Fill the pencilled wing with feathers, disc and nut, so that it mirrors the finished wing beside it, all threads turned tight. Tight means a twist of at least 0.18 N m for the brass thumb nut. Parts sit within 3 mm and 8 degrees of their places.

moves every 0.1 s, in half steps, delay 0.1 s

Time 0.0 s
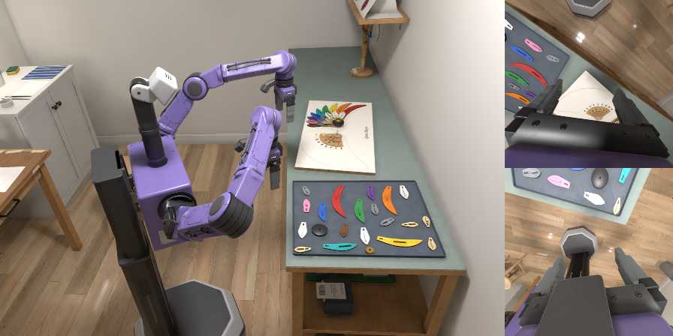C537 R500702503500600500535500406094e475668425 L519695594500600500466500594094e437656592

hold
R500494500 L500494500
R500480500e500482500 L500480500e500482500
R500462500e500462500 L500462500e500464500
R500446500e500446500 L500446500e500448500
R498444499e500442500 L498442499e500442500
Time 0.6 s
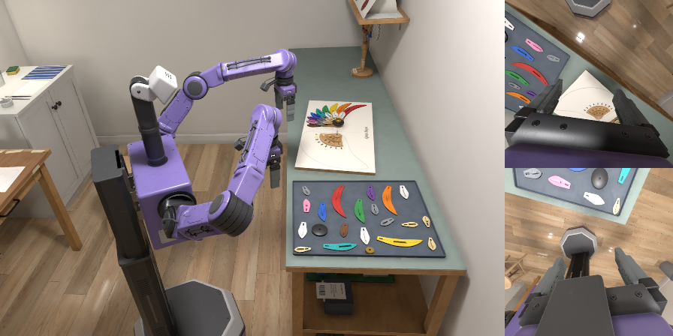C537 R500699503500600500535500406094e475663425 L519691594500600500466500594094e437652591

R498452499e501450498 L498452499e500446500
R500470500 L500470500e498464499
hold
hold
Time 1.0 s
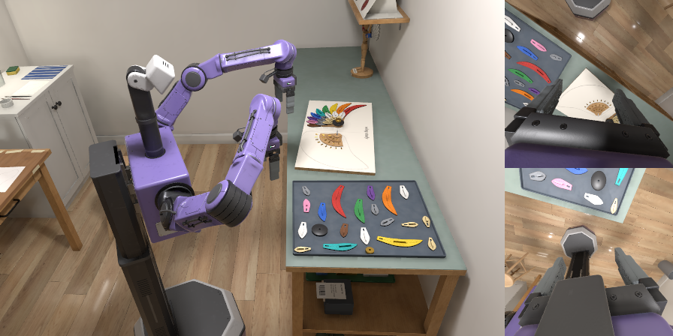C537 R500692503500600500535500406094e475657425 L519684594500600500466500594094e437646591

hold
hold
hold
B500500498
B500500490
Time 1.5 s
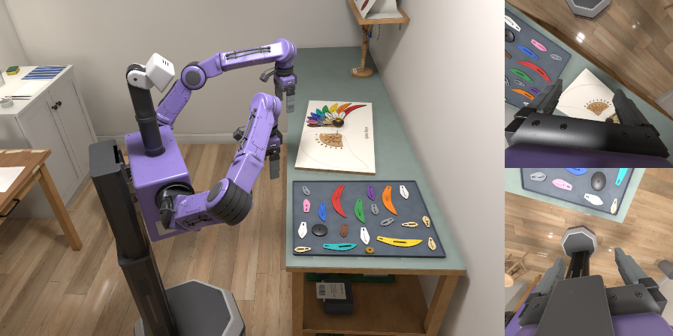C537 R500691503500600500535500406094e475657425 L519684594500600500466500594094e437646591

B500500479
B500500468
R500500496 L500498496 B500500458
L500498496 B500500448
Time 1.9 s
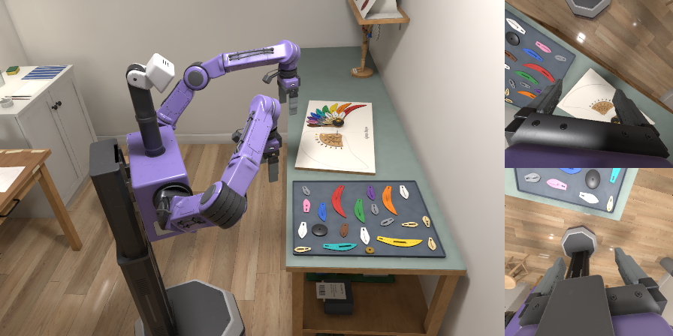C537 R498691494500600500526500404094e467657418 L525684583500600500474500596094e443646588

R499498497 B500500440
B500500433
L501500498 B500500428
R499500497 B500500423
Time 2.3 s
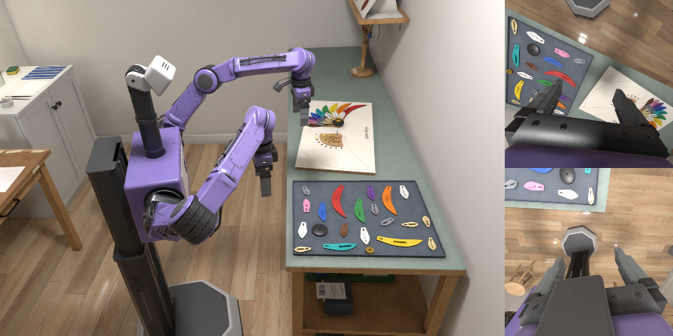C537 R492691474500600500507500400094e447657406 L536684557500600500493500600094e456646577

L499500497 B500500420
R498500499 L499498497 B500500418
B500500418
B500500420
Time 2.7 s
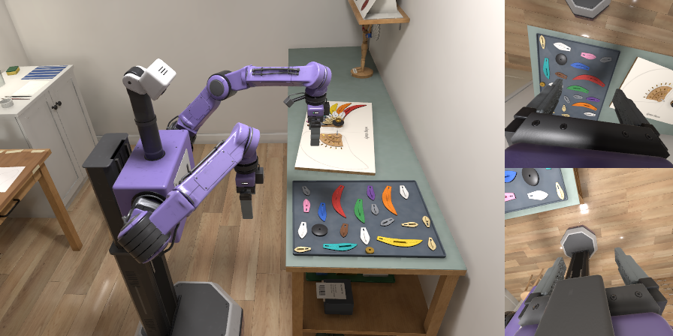C537 R481691455500600500487500401094e419657397 L541684526500600500513500599094e469646560

B500500423
B500500427
B500500433
B500500440
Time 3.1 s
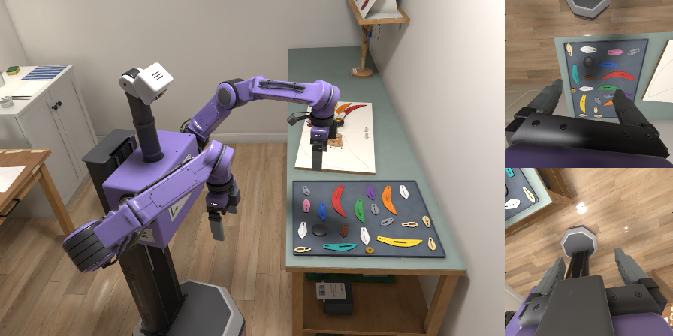C537 R465691437500600500465500406094e393657394 L540684493500600500535500594094e476646543

L501500503 B500500448
B500500458
L500500504 B500500468
L502500505 B500500479
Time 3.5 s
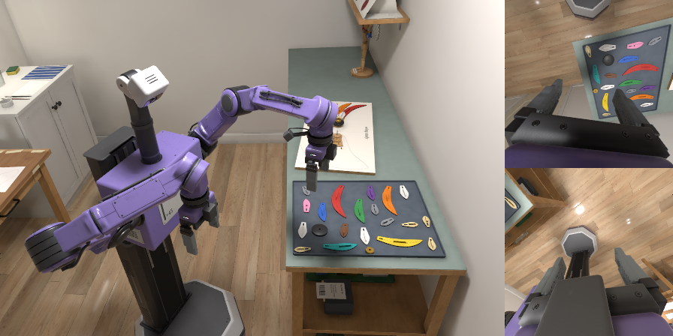C537 R453691428500600500452500412094e377657396 L535684473500600500548500588094e479646532

R503500504 B500500489
L502500505 B505500497
B516500500
L504502500 B531500501
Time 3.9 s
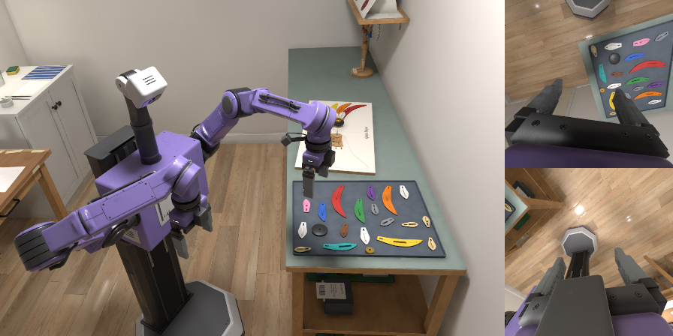C537 R451691426501600500449500414094e377657395 L534684469500600500551500586094e482646530

B544500501
B554500500
B560500500
B562500500
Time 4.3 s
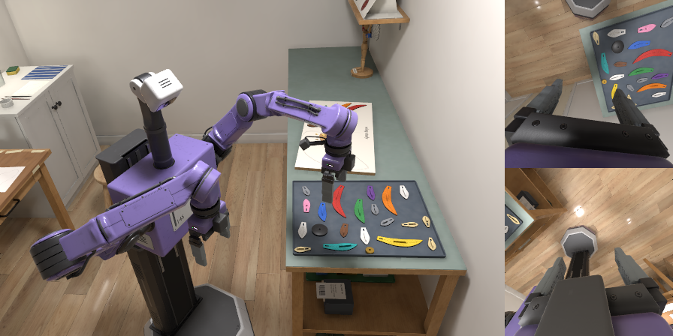C537 R469691416500600500449500414094e395657384 L552684459500600500551500586094e500646519

R499498502 B559500500
B552500499
B541500499
B528500499
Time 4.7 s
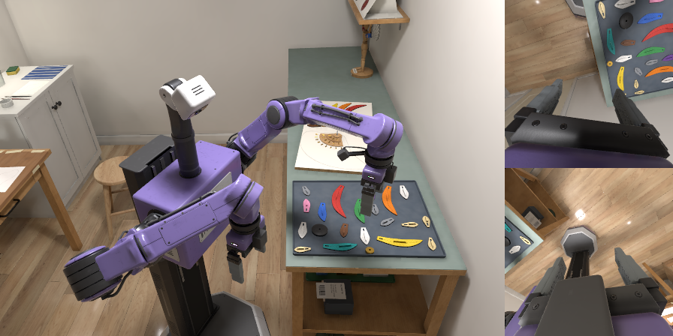C537 R491692402500600500449500414094e415657373 L574685445500600500551500586094e519646508

B514500499
B503500492
B499500476
R493498501 B499500460
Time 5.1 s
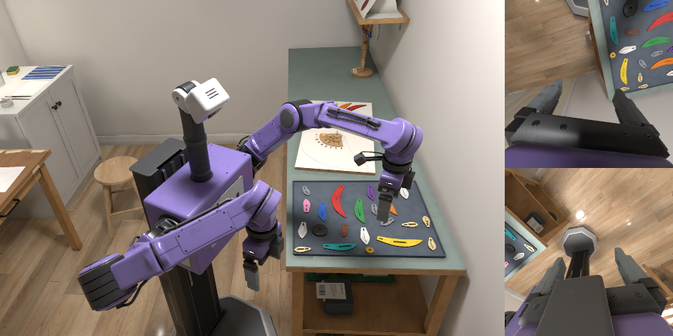C537 R493691400500600500448500415094e414657372 L576684442500600500552500585094e523646504

L498500495 B500500455
B500500464
B500500482
R504498506
